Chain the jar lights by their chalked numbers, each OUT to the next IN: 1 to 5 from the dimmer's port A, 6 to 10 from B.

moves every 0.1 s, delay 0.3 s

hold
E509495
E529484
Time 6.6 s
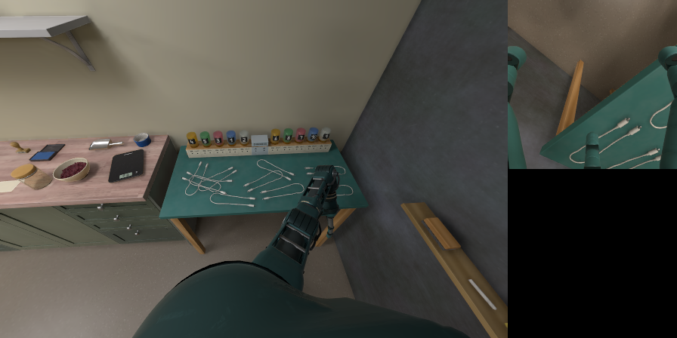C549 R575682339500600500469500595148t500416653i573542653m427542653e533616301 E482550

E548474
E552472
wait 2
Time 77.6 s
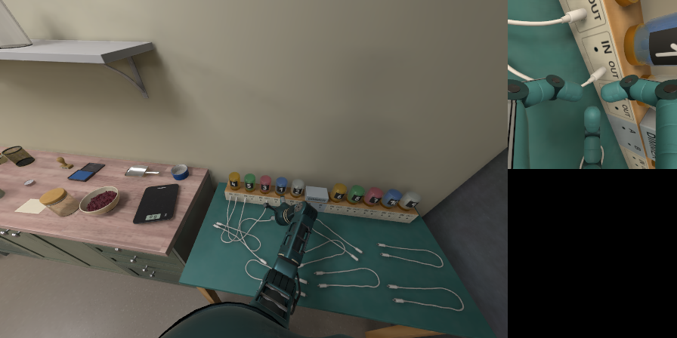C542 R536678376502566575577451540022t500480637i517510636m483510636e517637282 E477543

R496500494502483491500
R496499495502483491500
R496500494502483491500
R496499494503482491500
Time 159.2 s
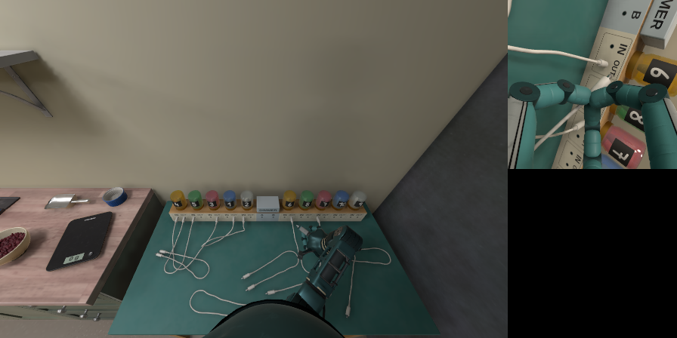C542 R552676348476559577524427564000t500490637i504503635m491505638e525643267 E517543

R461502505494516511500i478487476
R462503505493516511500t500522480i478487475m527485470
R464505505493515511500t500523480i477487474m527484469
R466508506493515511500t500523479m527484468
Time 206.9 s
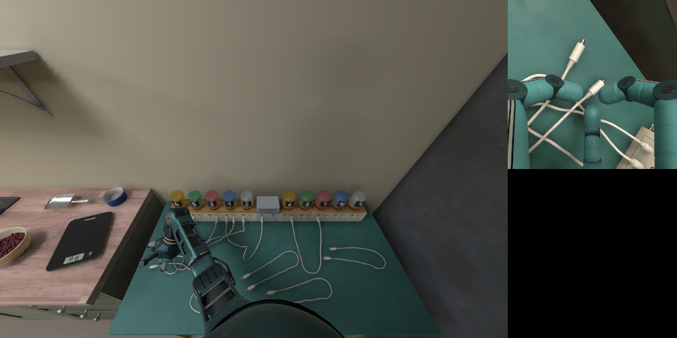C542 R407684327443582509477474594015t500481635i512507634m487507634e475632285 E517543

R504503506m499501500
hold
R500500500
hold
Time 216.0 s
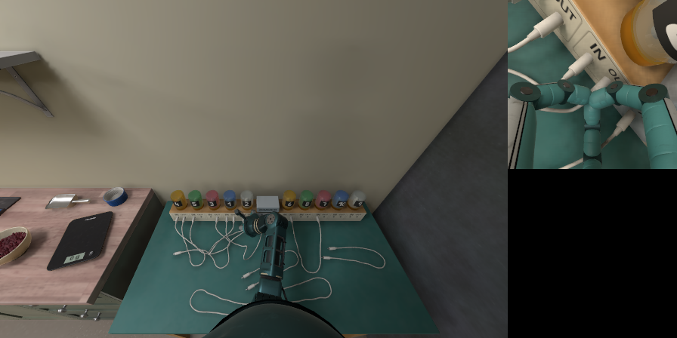C542 R498687365485578561592488538000t500490637i504502634m491505638e510644273 E517543

hold
hold
R500499501i478487476
R500499500t500516485i485491484m521488477
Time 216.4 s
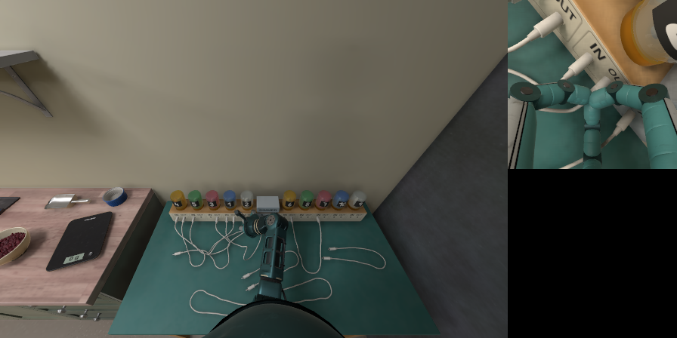C542 R498686364485577562592488538000t500490638i504503634m491505638e510644270 E517543

R500499499t500502494i499500496m506497491
R500499497t500492499i511506502m494504498
R500498495t500490500i512507503m491505499
R500496493t500490502m490506501
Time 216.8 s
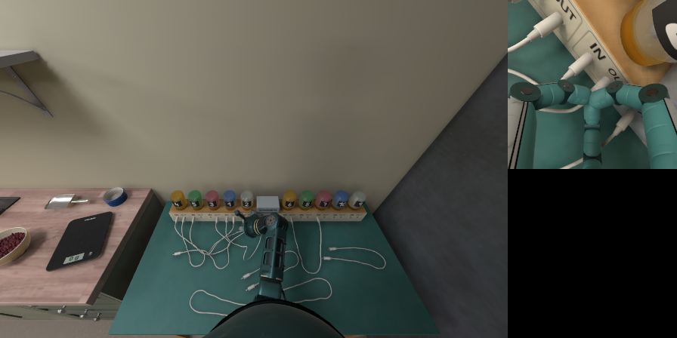C542 R498686364485577562592487537000t500490637i504503634m491505638e510645269 E517543

R500493492t500496501m495503501
R500489491m499500500
R500485487t500501499
R499484484
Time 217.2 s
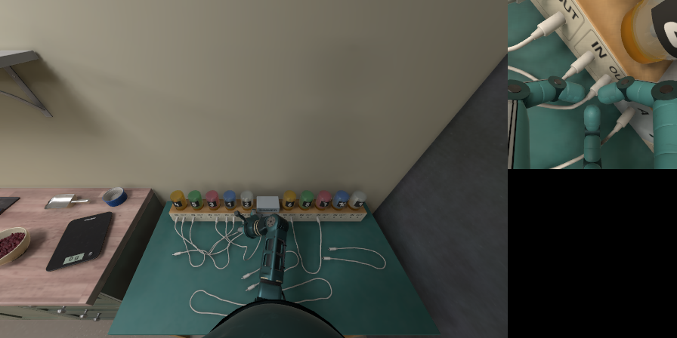C542 R498685362485577562592487537022t500480637i515509636m483510636e510645268 E517543

R494488486496500503500
R488493491492500505500
R476498492488499508500
R464501490485499509500
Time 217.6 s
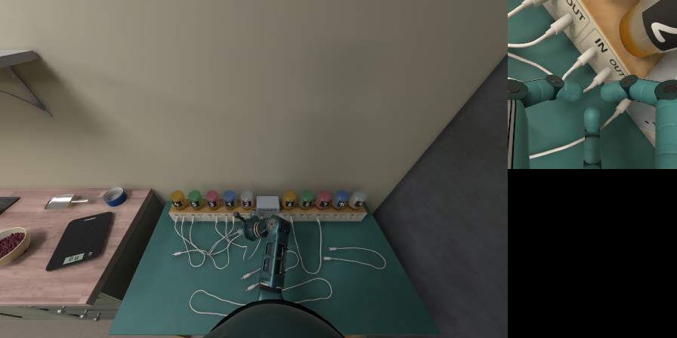C542 R497679356485577562592488537022t500480636i516509637m483510636e509646264 E517543

R455503488484499510500
R450503487484499510500
R449503487485499510500
R449503487485499509500
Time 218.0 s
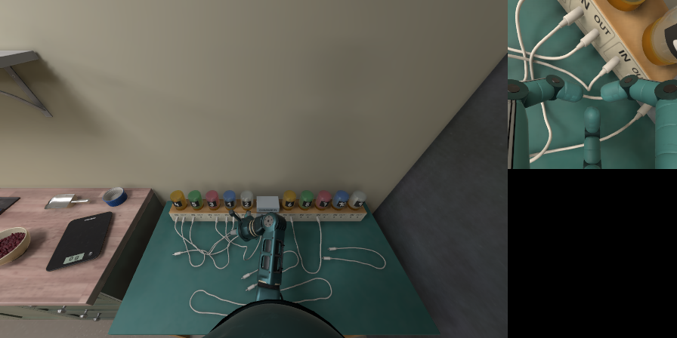C542 R483679351474586545592508539022t500480636i516510637m483510636e508645268 E517543

R449504486485499509500
R449504486485499509500
R449504485485500509500
R449503485485500509500
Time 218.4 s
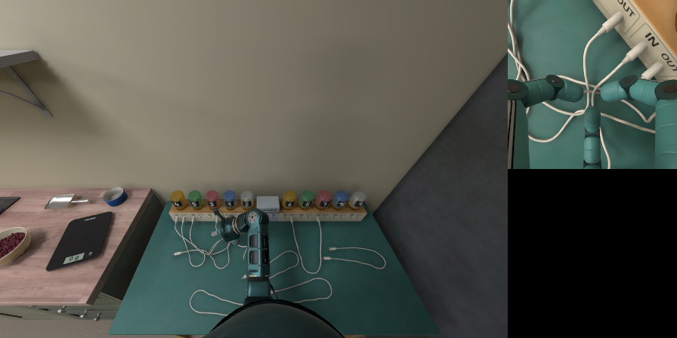C542 R464680346464589527590526536022t500480636i516510637m483510636e503644272 E517543

R450504484485500509500
R452505485485500509500
R460506487486500508500
R470506490488501506500
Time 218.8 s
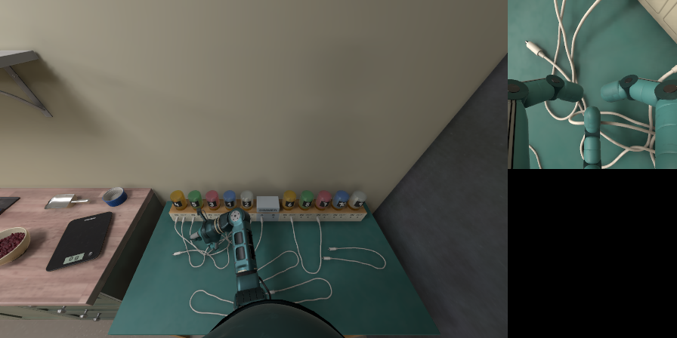C542 R442682339452588507585544529022t500480636i516510637m483510636e498642276 E517543

R481506493491501504500
R489505496495501503500
R495503498498500502500
R499501499499500501500
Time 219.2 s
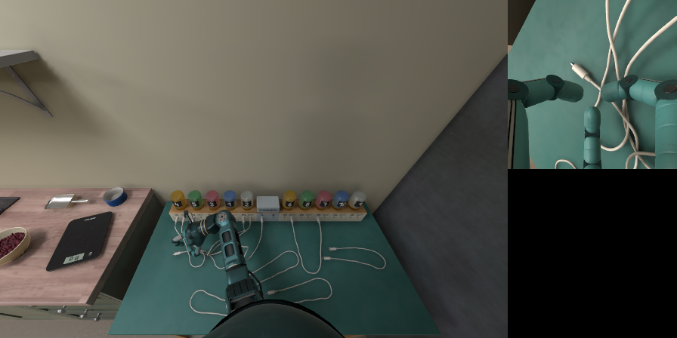C542 R427684333444583491581556518022t500480636i516510637m483510636e494640279 E517543

hold
hold
R494506498
R488512496
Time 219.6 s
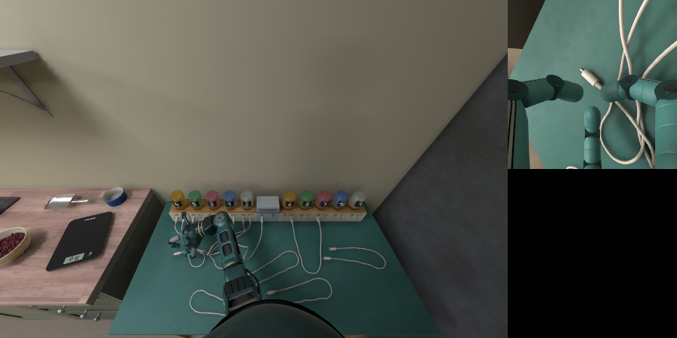C542 R424685333442581489579559516022t500480636i516510637m483510636e493640280 E517543

R487515495
R490515496501499500500
R495513498
R498511499
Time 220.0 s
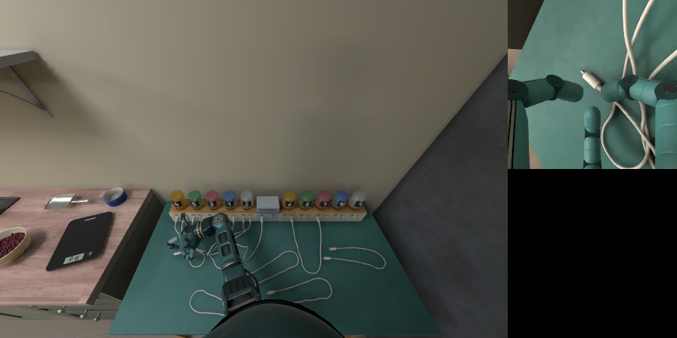C542 R421689332442581488579559516022t500480636i516510637m483510636e491639280 E517543

R500510499
R500509499
R500507499
Rt500502500i498499500m502499500
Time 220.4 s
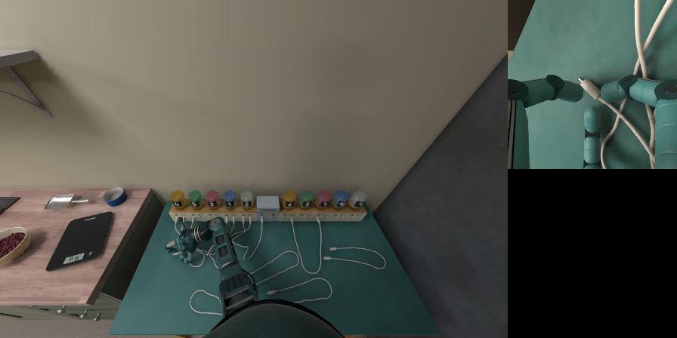C542 R419694331442581489579559517022t500480636i517510637m483510636e490638282 E517543

Rt500505501i497498501m504498501
hold
Rt500504500i496498500m504498500
Rt500505499i496498500m504498500
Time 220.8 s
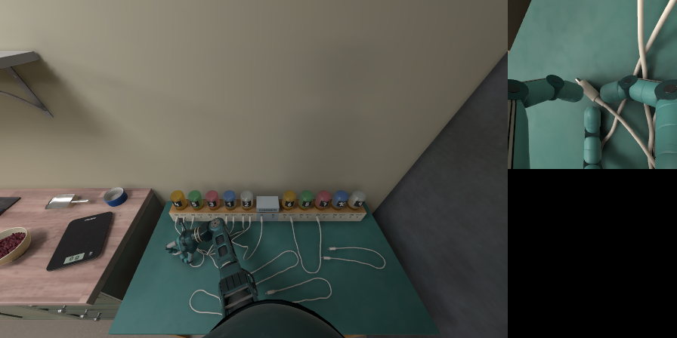C542 R419694332442581489579559518020t500482636i516509636m484509636e490638283 E517543

R500505497498500500500i496498500m504498500
Rt500504500i498499500m504498500
Rt500504500i500500499m504498500
Rt500499500m502499500
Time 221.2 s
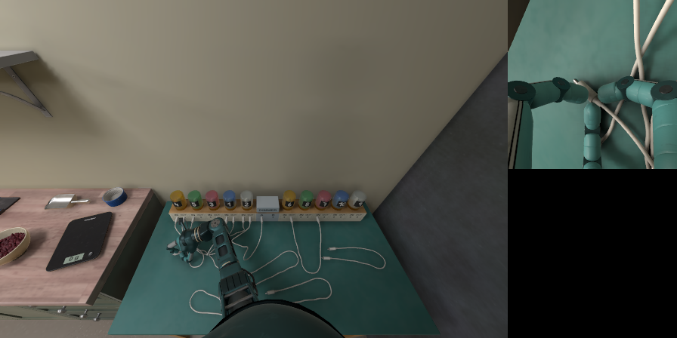C542 R419695332442581490579558518010t500488636i513508637m489506636e490638282 E517543

Rt500502498i494497497m505497497
hold
R500500497t500503498i493496497m504498496
R499494496t500503499i493496496m505497496
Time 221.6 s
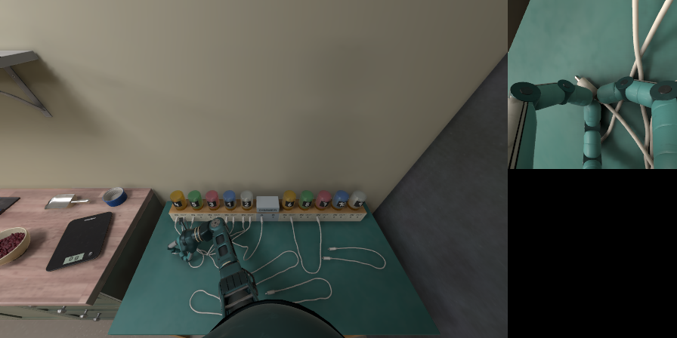C542 R419695332442581490579559517007t500490636i513508636m492505637e490638283 E517543

R499489496t500503499i492496495m505497496
R500483498i492495494m506497495
R500478500t500503498i491495494m507496494
R501477500i491495494m508495494
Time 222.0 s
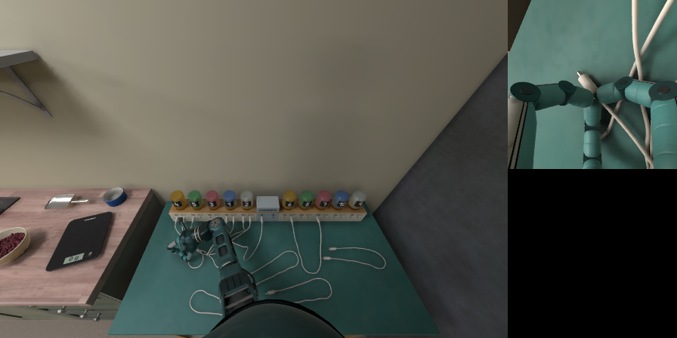C542 R419693331443581489579558517004t500492635i512507637m492504636e490639281 E517543

R500485500t500504497m509495493
R500494500i490494493
Rt500505497i490494492m510494492
Ri489494492m511494491
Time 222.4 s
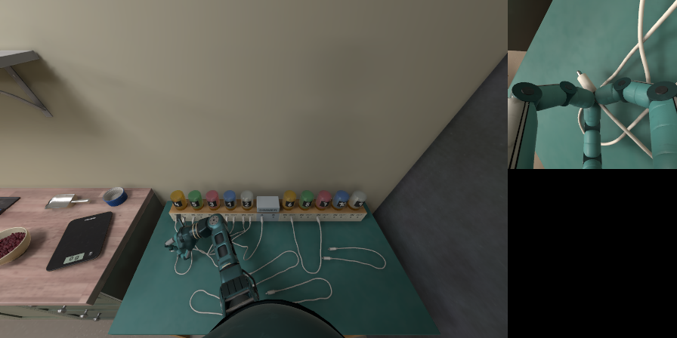C542 R419684331443581488579559517002t500493634i511506636m492505636e491640279 E517543

Rt500506497i488493491m512493491
R501498502501503501500
R501496504502506502500t500507495i487492489m513492489
R502495506503509503500t500508495i486492489m514492488
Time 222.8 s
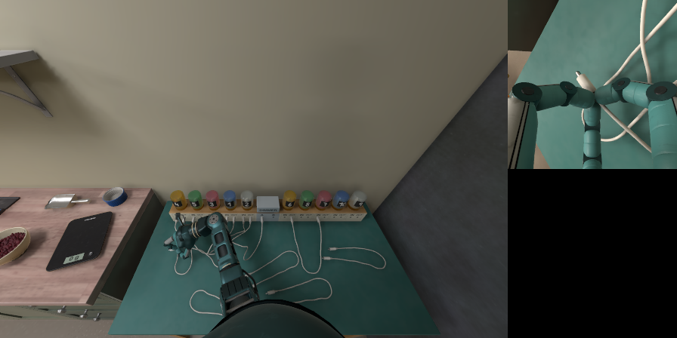C542 R419684330443581488579559517002t500493634i510506636m492505636e491640279 E517543

R503495508504512504500t500508494i485491488m515491487
R505495509505515505500
R506495511505518506500t500509493i484491486m517490485
R507496511505519506500
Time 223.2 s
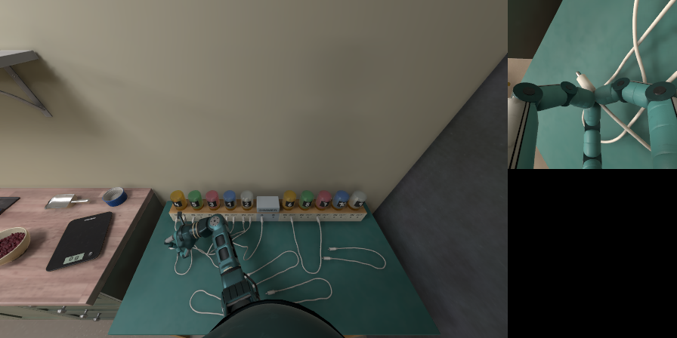C542 R420682333439579496579561511002t500494635i510506637m492505637e493642274 E517543

R508497510505519505500t500510493i483490485m518490484
R508498510505519505500t500511492i482490484m519489483
R509499509505519505500
R510499509505520504500t500512491i481489482m520488481
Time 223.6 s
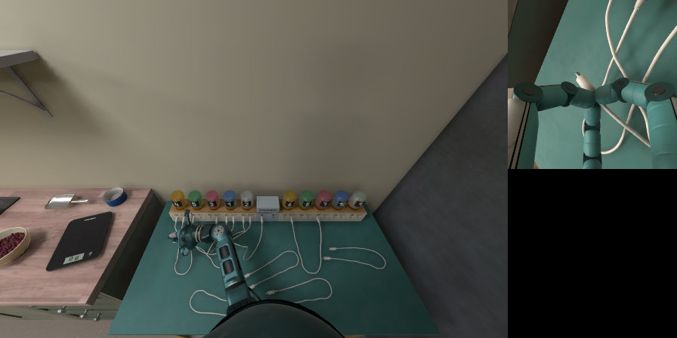C542 R423680338435573520574567494001t500494634i510506637m492505637e497646264 E517543

R510499508505520504500
R511499508504520504500t500512490i480488480m522488479
R512499508503520503500
R512498508503520502500
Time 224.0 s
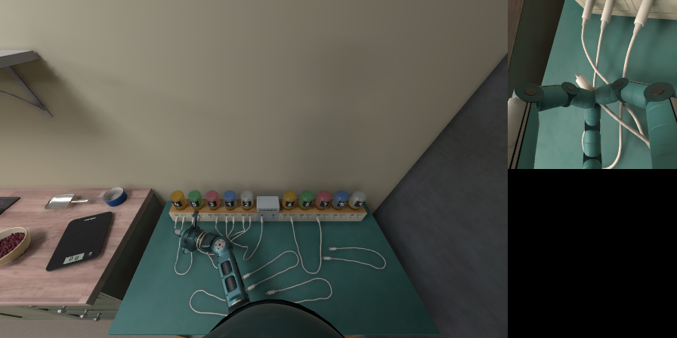C542 R426680342439568540567572480001t500495634i509505637m491505638e501648254 E517543

R513498508503520502500
R514498507502520502500
R515496507501520501500
R515497508501520500500
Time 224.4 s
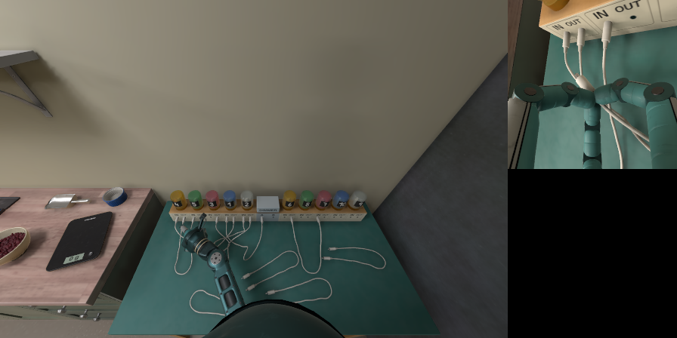C542 R431679346450563559556576466001t500495634i509505637m491505638e503648249 E517543

R514498509500521499500
R514500509499521499500
R514503509497520498500
R513507511496520497500
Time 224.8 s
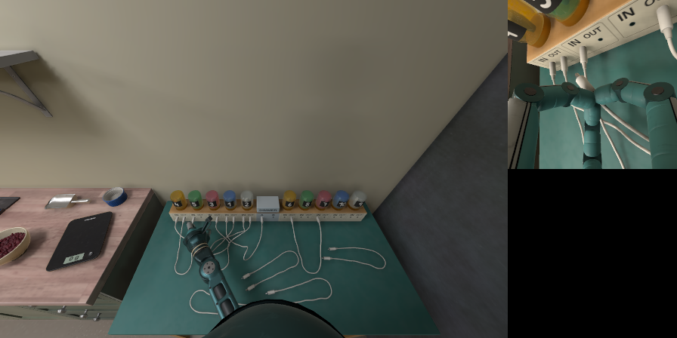C542 R438678350469562572543577453001t500495634i509505637m491505638e503648248 E517543

R512511512495519497500t500514489i478488478m523487477
R509514512495516497500
R507514511496513497500i479488479m523487478
R504512509496510497500t500513490i479488480m522487479
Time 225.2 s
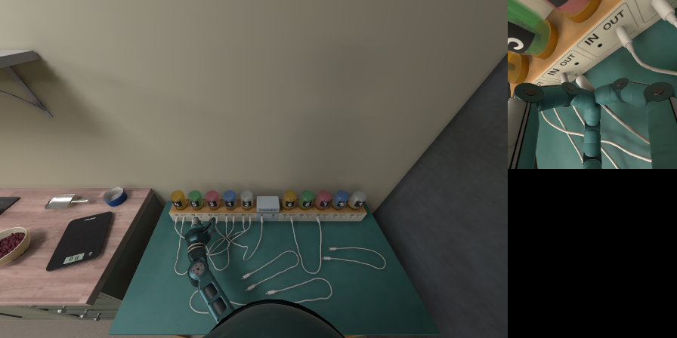C542 R444680354492566575530573439001t500495634i509505637m491505638e498648252 E517543

R503509506497507498500
R501505503
hold
R500500500500500499500
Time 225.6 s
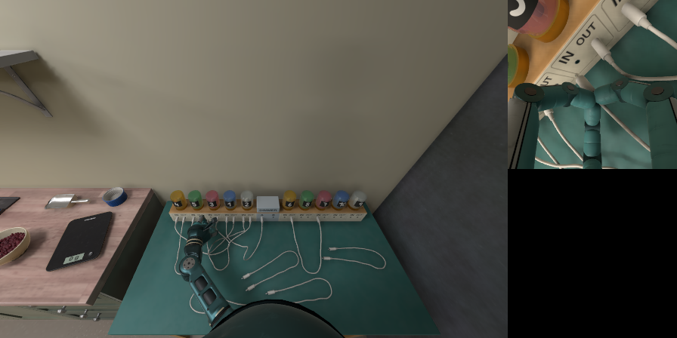C542 R448685358508570571521568430001t500495635i509505638m491505638e492646258 E517543

hold
hold
R501499501500504501500
R502498503501507501500
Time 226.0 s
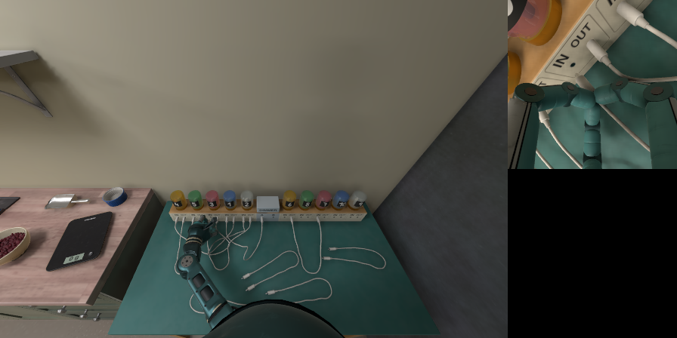C542 R448686359510570570521568429001t500495635i509505638m491505638e491646259 E517543

R501498504
R501500504
R501500505
R500500506
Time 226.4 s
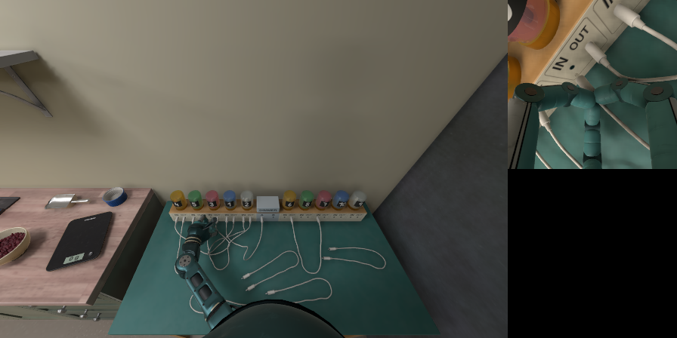C542 R448686359513570570516568429001t500495635i509505638m491505638e489645260 E517543

R500500507
R500500507
R500499509
R500499512t500515488i477487476m525486475
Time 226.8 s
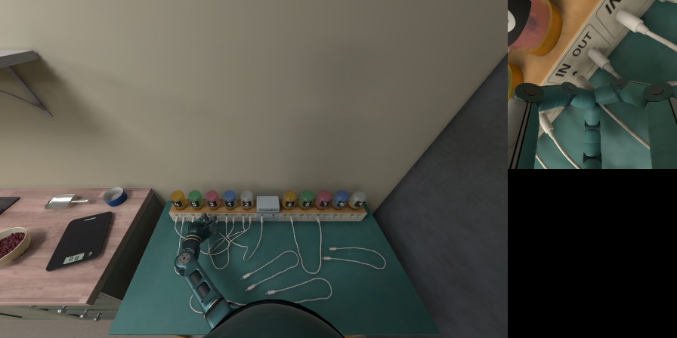C542 R448686361513570570516568429001t500495635i509505638m491505638e488645262 E517543

R500499513t500517485i475486472m527485471
R500499512t500518484i473484469m528484468
R500498511t500518484
hold
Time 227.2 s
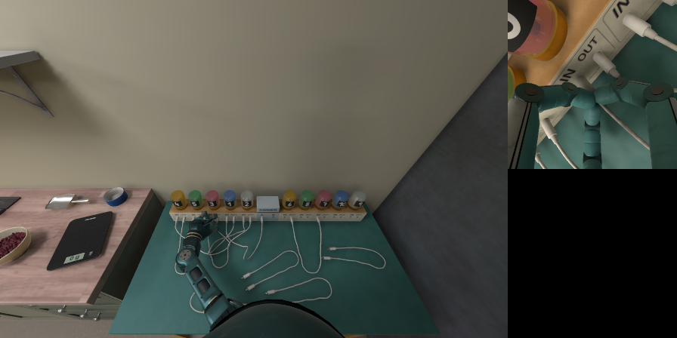C542 R448686365513570570516568429001t500495635i509505638m491505638e487644265 E517543

R500498507
R500498502
hold
hold
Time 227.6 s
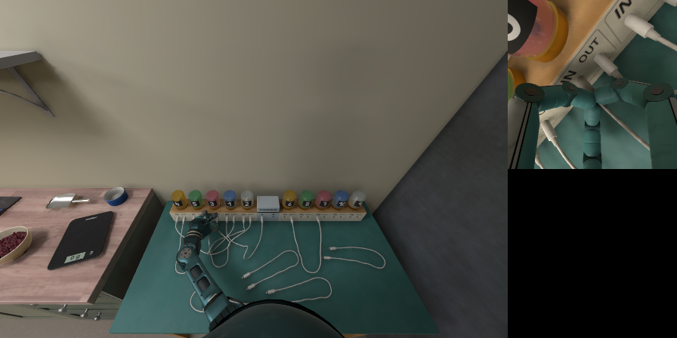C542 R449686365513570570516568428001t500495634i509505638m491505638e487644265 E517543

R501498502
Ri473485469
R501499501t500511490i480488478m521488478
R500499500t500497498i494497491m506497491
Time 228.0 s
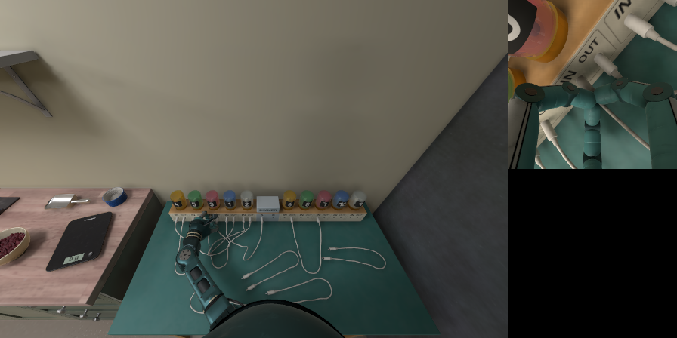C542 R448686364513570570516568429001t500495635i509505638m491505638e488645264 E517543

R500499499t500486503i506503498m494504498
R500499497t500485503i508505499m491505499
R500498495t500489502i509505501m491505501
R500497494t500497500i505503501m495503501
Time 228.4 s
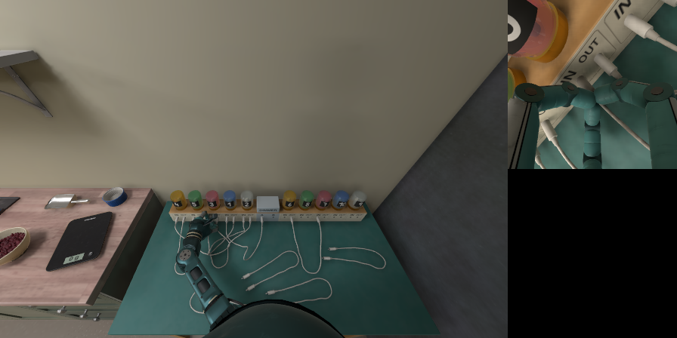C542 R448686364513570570516568429002t500493634i509505636m491505636e488645263 E517543

R500493493i501501501m499501501
R500489491
R500485487
R500483484
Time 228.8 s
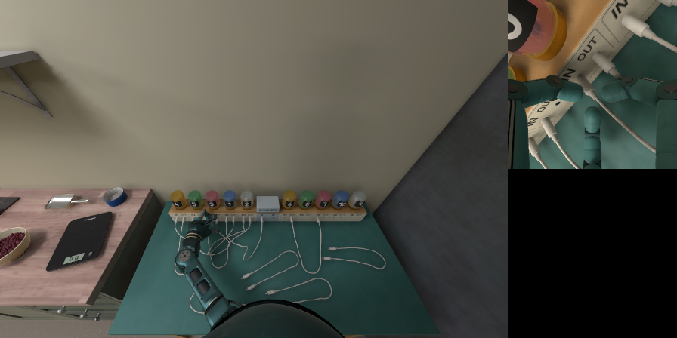C542 R448685362513570570516569429023t500481636i518510636m483510636e489645262 E517543

R500487486502496501500
R499493492503491501500
R499498495504486502500
R498498494505483503500
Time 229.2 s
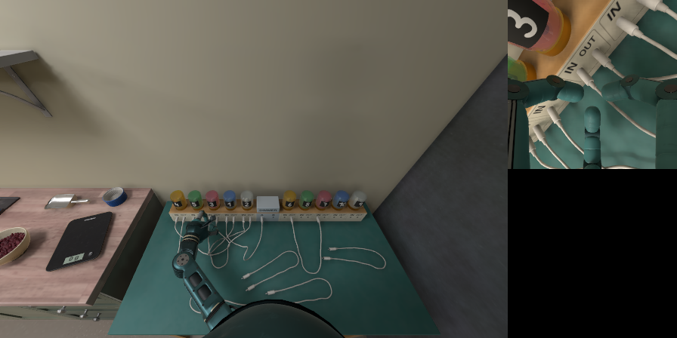C542 R448679356513570571516569429023t500481636i517510637m483510637e492647257 E517543

R498499492505482503500
R498500491504481502500
R498502491503480501500
R498503490502480501500
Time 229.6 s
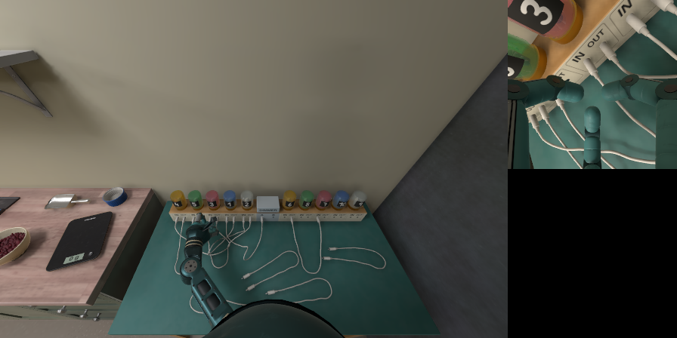C542 R447677354495565576528573438023t500481636i517510637m483510637e500648250 E517543

R498504488501481501500
R499504487500481500500
R499503486499480500500
R500504485498480499500
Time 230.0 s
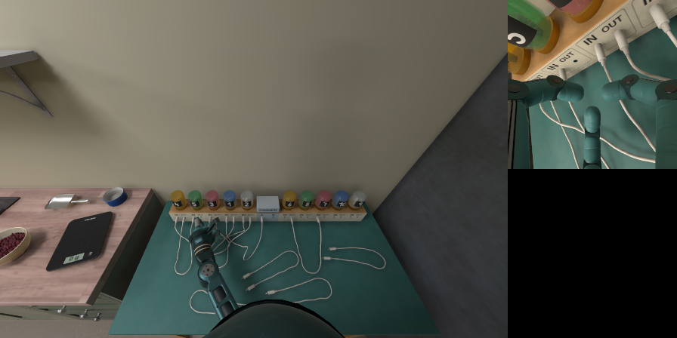C542 R445678350473562574542576451023t500481636i517510637m483510637e506648244 E517543

R500504484498480498500
R501504483497480498500
R502504483496481497500
R503504482496481497500
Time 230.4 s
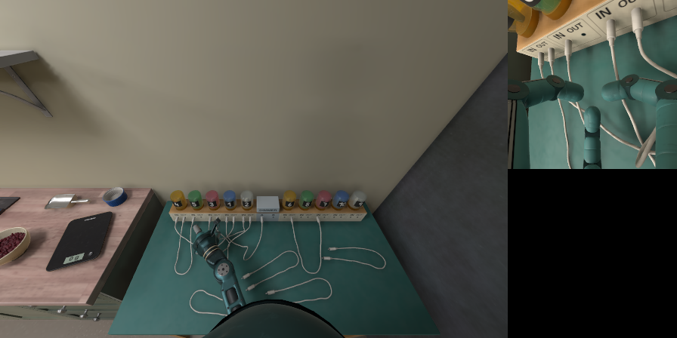C542 R445680343455564563555575463023t500481636i517510637m483510637e507648241 E517543

R504504481495481497500
R505504481495481497500
R505503481495481496500
R506504480495481495500
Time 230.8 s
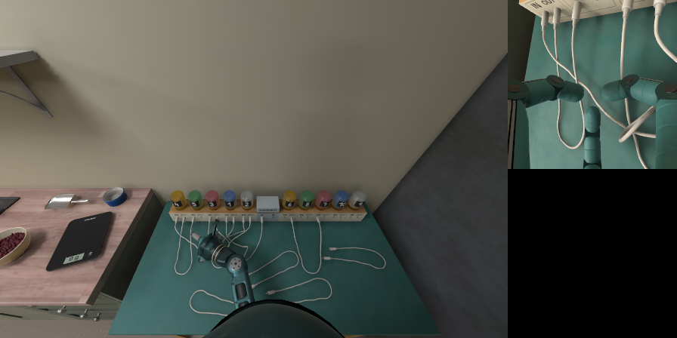C542 R445682335443568545566571476023t500481636i517510637m483510637e506648242 E517543

R507503480494481496500
R508504479494481496500
R508503479494482495500
R508503479494482495500
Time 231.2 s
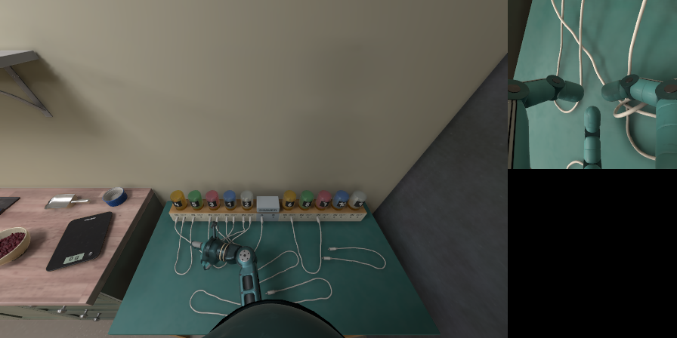C542 R448683327437574524575566491023t500481636i517510637m483510637e505648246 E517543

R508502482495484496500
R507502485496487497500
R505501490497490498500
R504501493497493498500
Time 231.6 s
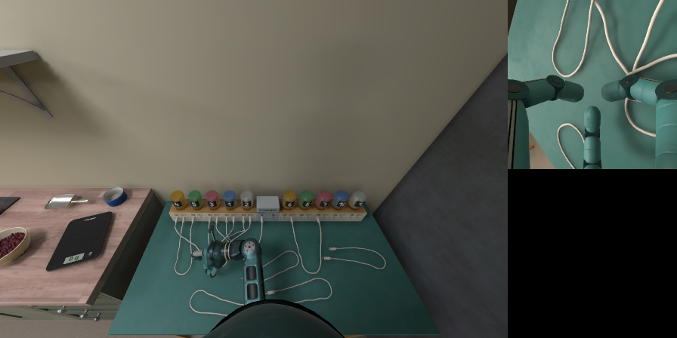C542 R451685317439579502579561505023t500481636i517510637m483510637e505648252 E517543

hold
hold
R500500500
hold
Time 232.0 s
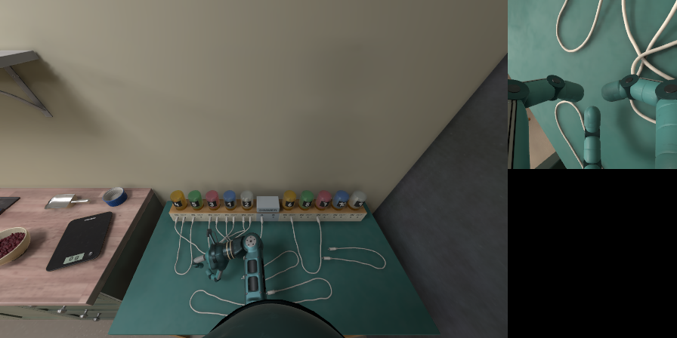C542 R453685313442581491580559513023t500481636i517510637m483510637e505648255 E517543

hold
B498500504
B495500511
B490500521
R499499498 B486500530
B482499539
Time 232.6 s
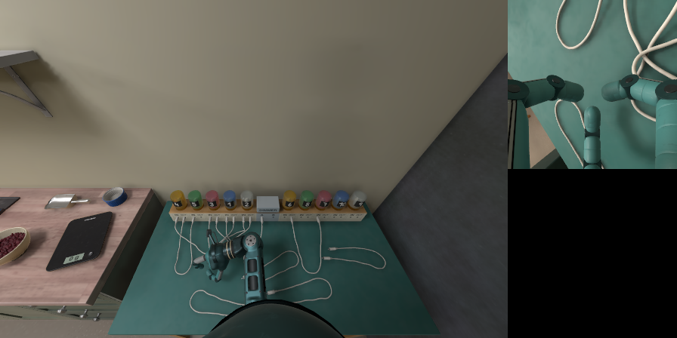C542 R453685313442581490580559513023t500481636i517510637m483510637e504648254 E517543

B479499546
R499500500 B476499553
B473499558
R500500500500499500500 B470498566
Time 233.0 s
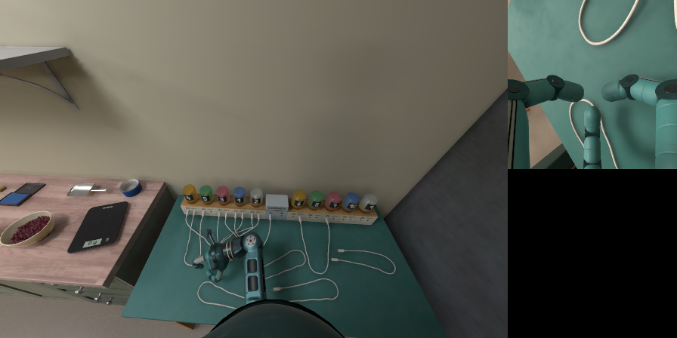C542 R453685313442581490580559513023t500481636i517510637m483510637e504648253 E517543

R500500499 B467498572
B464497576
B463497578
B462497581
